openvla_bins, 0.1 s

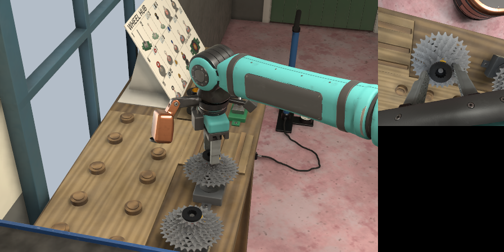R 53 60 1267, 0 82 58, 22 56 -80, 47. Base. Camera 896, 0 -82 -57

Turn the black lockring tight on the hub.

128 128 128 128 93 104 108 128 128 128
